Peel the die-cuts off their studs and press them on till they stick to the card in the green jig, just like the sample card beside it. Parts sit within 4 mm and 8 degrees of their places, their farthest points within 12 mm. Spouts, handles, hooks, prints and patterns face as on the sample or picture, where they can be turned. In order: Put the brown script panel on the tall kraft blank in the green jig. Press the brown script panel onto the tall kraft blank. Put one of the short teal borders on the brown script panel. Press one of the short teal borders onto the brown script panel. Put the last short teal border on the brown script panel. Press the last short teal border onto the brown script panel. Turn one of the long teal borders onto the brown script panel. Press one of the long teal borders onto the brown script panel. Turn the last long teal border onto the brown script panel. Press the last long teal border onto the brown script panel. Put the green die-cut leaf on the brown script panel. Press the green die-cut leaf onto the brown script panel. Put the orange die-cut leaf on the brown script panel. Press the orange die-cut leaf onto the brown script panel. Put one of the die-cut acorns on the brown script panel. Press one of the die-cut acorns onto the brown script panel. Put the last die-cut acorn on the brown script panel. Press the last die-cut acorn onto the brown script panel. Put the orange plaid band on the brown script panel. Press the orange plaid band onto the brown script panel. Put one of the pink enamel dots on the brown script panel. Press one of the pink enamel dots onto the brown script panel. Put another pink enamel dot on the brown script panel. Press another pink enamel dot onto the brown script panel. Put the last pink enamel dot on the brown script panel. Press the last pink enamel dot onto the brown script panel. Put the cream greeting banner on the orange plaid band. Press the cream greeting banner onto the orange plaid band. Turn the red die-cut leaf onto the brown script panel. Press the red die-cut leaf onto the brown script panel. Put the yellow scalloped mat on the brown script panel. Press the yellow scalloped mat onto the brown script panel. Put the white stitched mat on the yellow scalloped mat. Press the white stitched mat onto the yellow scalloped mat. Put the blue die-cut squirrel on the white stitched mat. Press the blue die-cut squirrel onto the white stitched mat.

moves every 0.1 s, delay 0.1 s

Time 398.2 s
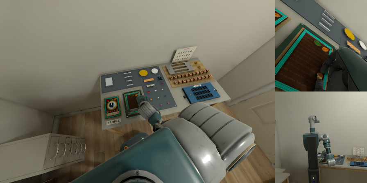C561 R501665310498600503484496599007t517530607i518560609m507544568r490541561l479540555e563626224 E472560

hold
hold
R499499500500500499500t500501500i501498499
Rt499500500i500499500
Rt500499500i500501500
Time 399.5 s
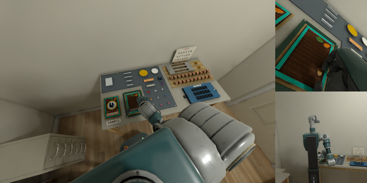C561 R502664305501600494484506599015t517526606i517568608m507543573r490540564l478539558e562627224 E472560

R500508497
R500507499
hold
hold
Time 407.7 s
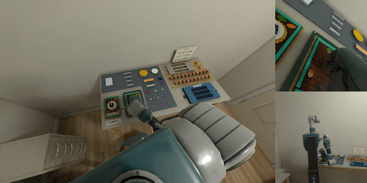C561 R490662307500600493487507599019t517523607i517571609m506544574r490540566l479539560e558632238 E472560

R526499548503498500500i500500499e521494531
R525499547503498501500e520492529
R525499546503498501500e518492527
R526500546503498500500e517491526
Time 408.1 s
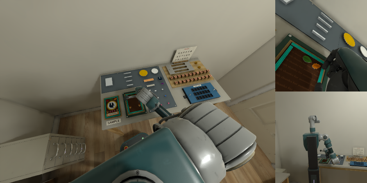C561 R499661324500600496485504599019t517523606i517571608m506544574r490540566l479539560e565630249 E472560

R526500547503499500500e516490526
R526499547503499500500
R526499547503498501500
R526500545503498501500
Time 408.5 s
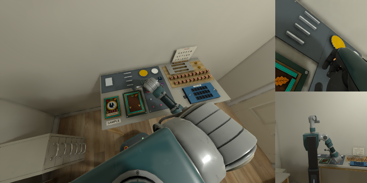C561 R511661345500600500482500598019t517523606i517571608m506544574r490540566l479539560e571626260 E472560

R525500544503498501500
R521501538503499500500
R518504531503499500500
R512507521
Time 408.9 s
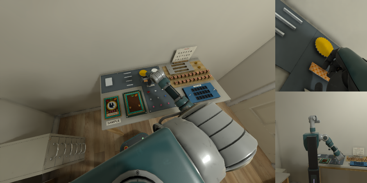C561 R521662362499600503480497598019t517523606i517571608m506544574r490540566l479539560e575622269 E472560

R506509511
R501508502
hold
R500501498
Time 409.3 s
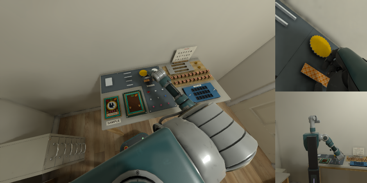C561 R523665367498600504479496598019t517523606i517571608m506544574r490540566l479539560e575621272 E472560

hold
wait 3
R500499498
hold
hold
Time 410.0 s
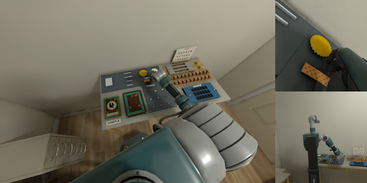C561 R523666367498600504479495598019t517523606i517571608m506544574r490540566l479539560e575621272 E472560

hold
Rt501505500i501495500
hold
Ri501495500
Rt500502500i500495500
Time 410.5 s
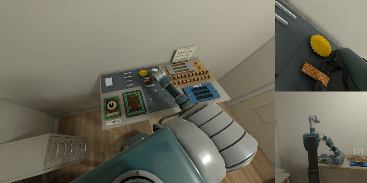C561 R523665367498600504479495598013t517527607i518567608m506544574r490540566l479539560e575621271 E472560

Ri500495500
Rt500502500i500495500
Rt500497500i501495500
Ri501495500
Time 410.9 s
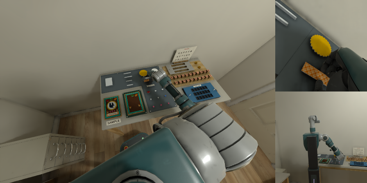C561 R523665367498600504479495598010t517528607i518562608m506544574r490540566l479539560e575621272 E472560

Rt500502499i500498499m500500499r500500499l500500499
Rt500504499i500498498m500500497r500500497l500500498
Rl501500497
Rt501503499i501497498m500500497r500500497
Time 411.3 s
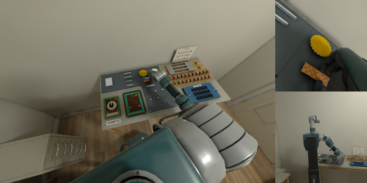C561 R523665367498600504479495598009t517528607i518561608m506544572r490540564l478539558e575621272 E472560

R499498499m500500497r500500497l501501497
R499497499m500500497
R499494499t500502499m500500497r500501498
R500490499
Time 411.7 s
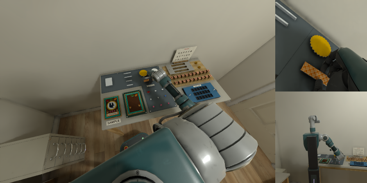C561 R523665367498600504479496598009t518529607i518562608m506544569r490540561l479540555e575621272 E472560

R500490499
hold
hold
hold
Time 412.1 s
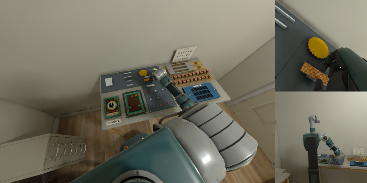C561 R523662367499600504479495598008t518529607i518562608m506544567r490541560l479540555e576620272 E472560

R494497487
R489495474499500500500
R484495460
R481497454499500499500
R479499450498500499500
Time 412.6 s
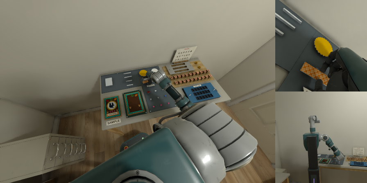C561 R521661360498600504479496598008t518529607i518562608m506544567r490541560l479540555e576622267 E472560

R478499450
R478499450498500500500
R478500449
R479500449498500499500
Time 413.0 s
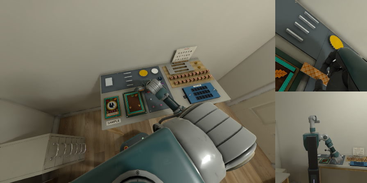C561 R511660339499600502480498598008t518529607i518562608m506544567r490541560l479540555e574625255 E472560

R479500449498500499500e494504472
R478500450498499500500
R478501451498499500500
R480502454498500500500
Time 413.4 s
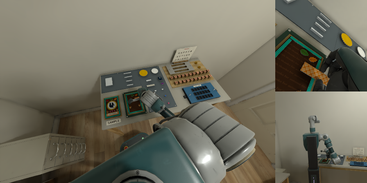C561 R503660319500600499479501598008t518529607i518562608m506544567r490541560l479540555e571627243 E472560

R482504460498500499500
R487509470
R492512481
R496512491
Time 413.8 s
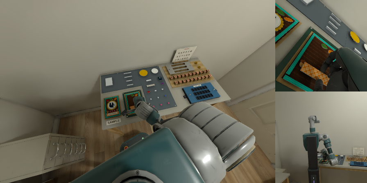C561 R496661305500600497479503598008t518529607i518562608m506544567r490541560l479540555e567627233 E472560

R498508497
R499505499
hold
hold
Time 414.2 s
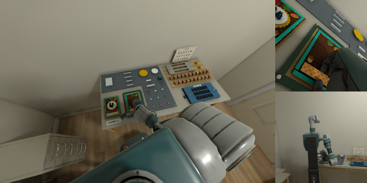C561 R495666301500600497479503598008t518529607i518562608m506544567r490541560l479540555e567627230 E472560

hold
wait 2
R499500501
hold
hold
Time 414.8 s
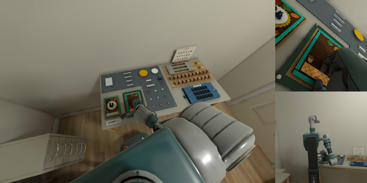C561 R495666301500600497479503598008t518529607i518562608m506544567r490541560l479540555e567627230 E472560

hold
Rt499502498i500497499
Rt500501500i500499500
R499499500t500499500i500501500
R499498500t500498500i500501500
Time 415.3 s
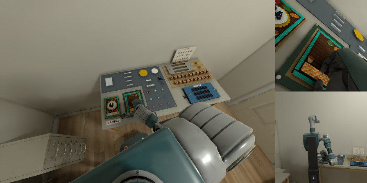C561 R495666301500600497479503598008t518529607i518562609m506544567r490541560l479540555e567627230 E472560

R499497499t500497500i500503500
R500497498t499495500i499507500m500500503r500500502l500500502
R501497492498500500500t499497499i499506499m500500505r500499504l500499502
R501498486497500500500m500500505r500499504l500499503
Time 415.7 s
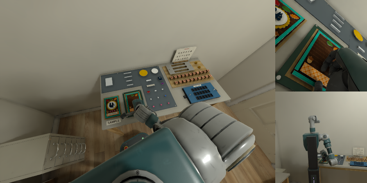C561 R495665301500600497479503598015t518525607i518567608m506544569r491541561l479540556e567627230 E472560

R501500484497500499500m500500504
R500502487r499500502l500500502
R500506493
R500509497l500500501
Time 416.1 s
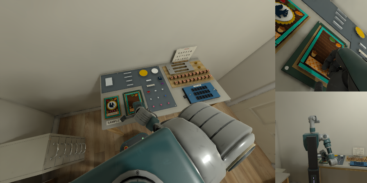C561 R496665296501600494479507598017t517525606i517569608m506544574r490540565l479539559e567626227 E472560

R500507500
R500505499499500500500
hold
Ri500501502
Ri499502503
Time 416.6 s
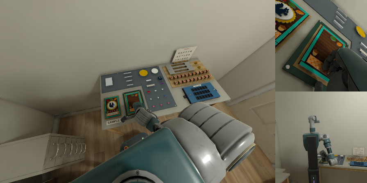C561 R496666296500600494479506598016t517525606i517568606m506544574r490540566l478539559e568625227 E472560

R499501499
R499496499e501500504
R506491501i499502503e508497505
R517487506501500500500
R531488510504500500500i500499499
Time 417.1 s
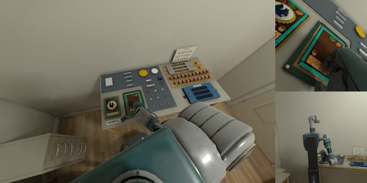C561 R496665296501600493479507598017t517525606i517570609m506544574r490540566l478539559e569625228 E472560

R542493513505500501500
R547497514505500501500
R547500515505500501500
R541501513505500501500
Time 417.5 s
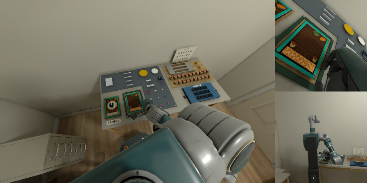C561 R509661300500600498479502598017t517525606i517569608m506544574r490540566l478539559e583615227 E472560

R534504511505500501500e528470498
R523506507e518480498
R512509504e507491498
R503508501e500498498
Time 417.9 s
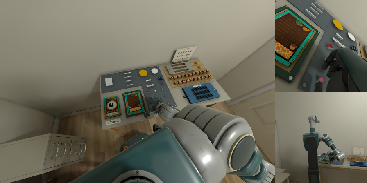C561 R525662305498600505479495598017t517525606i517569608m506544574r490540566l478539559e594604226 E472560

hold
hold
hold
Rt500503500i500497500
Rt501505500i501495500
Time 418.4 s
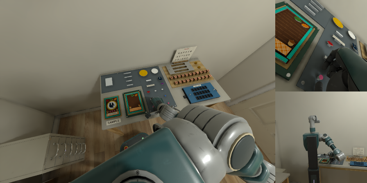C561 R527665305498600505479495598017t517525606i517569608m506544574r490540566l478539559e594604225 E472560

Ri501495500
Rt500503500i501495500
Ri501495500
Rt500502500i501495500
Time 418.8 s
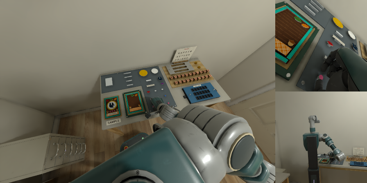C561 R527665305498600505479495598009t518530606i518563608m506544574r490540566l478539559e594604225 E472560

Rt500502500i500495500
Rt500503500i500495500
Rt500504500i500495500
Rt500504500i501495500
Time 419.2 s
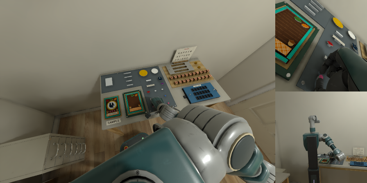C561 R527665305498600505479495598003t518532606i519557608m507544574r490540566l478539559e594604225 E472560

Rt500504500i500499500
Rt500499500i500498499
Rt500501498i500496497m500500499r500501499l500500499
Ri501496497m500500497r500500497l501500498
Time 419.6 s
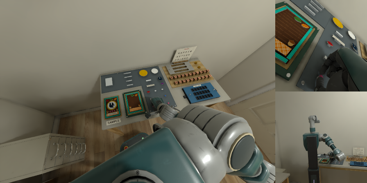C561 R527665305498600505479495598000t517534607i519555609m507544574r490540566l478539559e594604225 E472560

Rt501503498i501496498l501500497
R499498500m500500497r500500497
R499496500m500500497r500501497l500501498
R499493500m500500497l500501498
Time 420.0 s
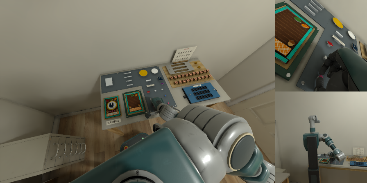C561 R527664305498600505479495598000t518534606i519555608m507544570r490540562l479539556e594604225 E472560

R499491500
R499493500
hold
hold
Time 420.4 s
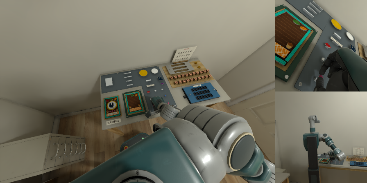C561 R527661305498600505479495598000t518534607i519555609m507544568r490541561l479540555e595603225 E472560

hold
R487498500500500499500
R473495500
R457495500499500500500
R450498499498500500500
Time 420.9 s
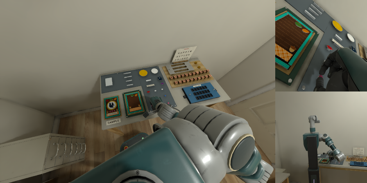C561 R522661305499600505479495598000t518534607i519555609m507544568r490541561l479540555e591607226 E472560

R446500499498500500500e456541517
R446500500498500499500e454537517
R451502500498500499500
R457505499498500500500
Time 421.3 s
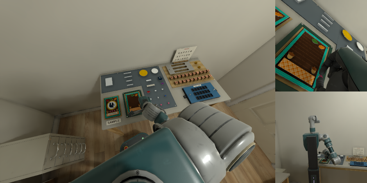C561 R502660305499600502479497598000t518534607i519555609m507544568r490541561l479540555e575623232 E472560

R469510499
R481512499499500500500
R492512499
R497508499
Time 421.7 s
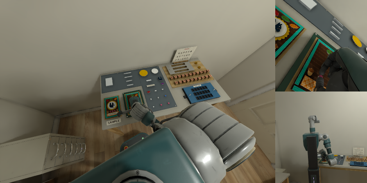C561 R489664305500600500479500598000t518534607i519555609m507544568r490541561l479540555e562630235 E472560

R499504499
hold
hold
R500500500
